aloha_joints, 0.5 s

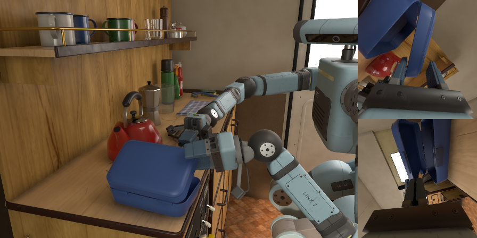R joints 84 -22 -95 56 -56 3 -125, 566 442 910, 18 97 -14, -5 -13 -99, 3. L joints 0 35 31 127 34 -60 -46, 518 570 924, 97 16 -20, 7 59 81, 45. Torso joints 97. Camera 381 1182 1212, 25 -92 -29, -96 -27 0
[0.004, 0.616, 0.535, 2.225, 0.591, -1.043, -0.811, 0.48, 1.470, -0.377, -1.657, 0.973, -0.980, 0.057, -2.187, 0.03, 0.097]

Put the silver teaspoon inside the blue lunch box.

[0.172, 0.655, 0.641, 2.073, 0.882, -1.271, -0.567, 0.48, 1.497, -0.258, -1.701, 1.154, -0.977, -0.017, -2.148, 0.00, 0.097]
